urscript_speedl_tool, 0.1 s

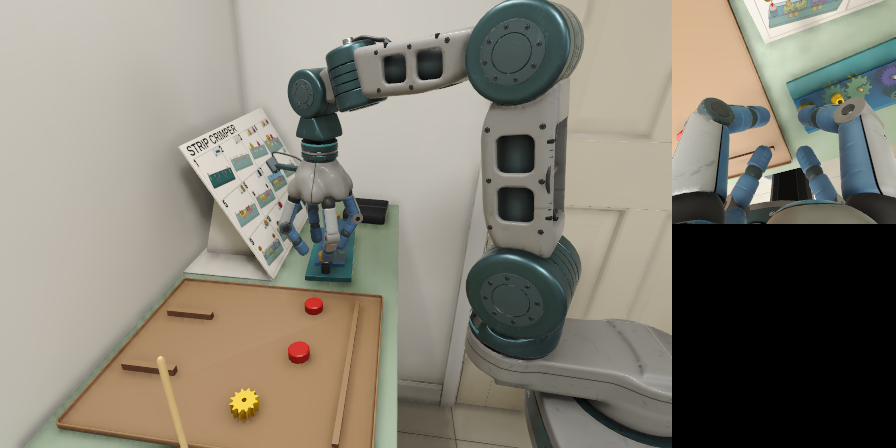R -26 334 606, 0 100 -1, 95 0 30, 48, tips 0 -34 157, 34 0 157, 0 34 157, -34 0 158. Base. Camera 1232, 0 44 90, 100 0 0

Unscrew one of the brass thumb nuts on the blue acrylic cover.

speedl(in_tool([0.074, 0.018, 0.002, -0.01, -0.04, 1.63]), a=5)
rq_move(178)
set_thumb([0.000, 0.000, 0.000])
set_index([0.000, 0.000, 0.000])
set_middle([0.000, 0.000, 0.000])
set_ring([0.000, 0.000, 0.000])
set_base([0.000, 0.000, 0.00])
